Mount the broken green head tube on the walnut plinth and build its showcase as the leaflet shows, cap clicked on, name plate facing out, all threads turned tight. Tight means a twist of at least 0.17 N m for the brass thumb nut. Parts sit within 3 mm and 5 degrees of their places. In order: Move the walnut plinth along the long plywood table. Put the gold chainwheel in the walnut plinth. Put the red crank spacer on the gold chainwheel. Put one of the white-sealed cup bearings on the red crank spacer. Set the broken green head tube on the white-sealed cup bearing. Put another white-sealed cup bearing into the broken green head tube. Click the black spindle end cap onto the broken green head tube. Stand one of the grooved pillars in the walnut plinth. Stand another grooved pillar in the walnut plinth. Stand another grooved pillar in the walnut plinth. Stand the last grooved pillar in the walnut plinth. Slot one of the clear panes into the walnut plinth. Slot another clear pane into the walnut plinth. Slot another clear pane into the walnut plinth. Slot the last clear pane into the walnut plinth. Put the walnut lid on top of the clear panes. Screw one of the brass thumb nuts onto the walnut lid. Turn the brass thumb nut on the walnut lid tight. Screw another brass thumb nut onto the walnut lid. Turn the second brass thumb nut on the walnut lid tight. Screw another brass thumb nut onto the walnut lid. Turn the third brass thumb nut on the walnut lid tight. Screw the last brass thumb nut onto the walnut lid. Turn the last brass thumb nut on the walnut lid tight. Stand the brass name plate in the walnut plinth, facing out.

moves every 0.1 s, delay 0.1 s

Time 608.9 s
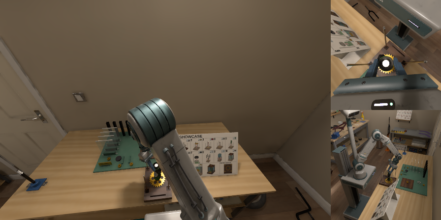C534 R487658340540586469438500421043e490544304

R500500500500502500500
hold
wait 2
R500500500
R500501500500500500513
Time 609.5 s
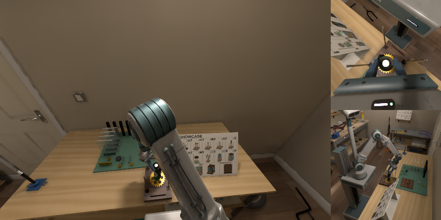C534 R487658340540586468437500423043e490544304

hold
hold
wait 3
R501489500
R500478503500498500500
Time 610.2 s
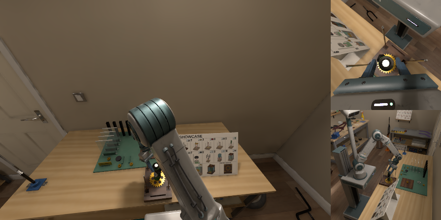C534 R487658340540586468437500423056e490543304

R495472519500490500500
R489476539500482500497e494505504
R484489553500476500500e485515514
R482503558500472500500e481522521
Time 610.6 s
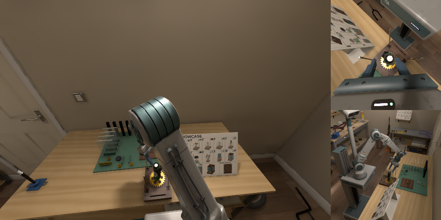C534 R484648351544586475451500413053e489544305

R481514559500469500500e480526524
R479521558500468500500
R478526556501467500500
R478528555501466501497
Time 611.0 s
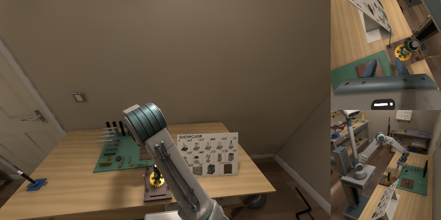C534 R476654375551586495493499400053e481556315

R478529554501465501500
R476530553501465501500
R476531552501466501500
R475531552501466501500
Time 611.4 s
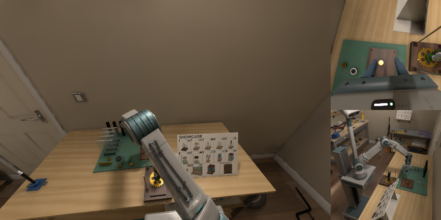C534 R466666397547586520540499408050e477568324

R475531552500467501500
R474532552500468501500
R474532551501470501500
R475531549501473501500
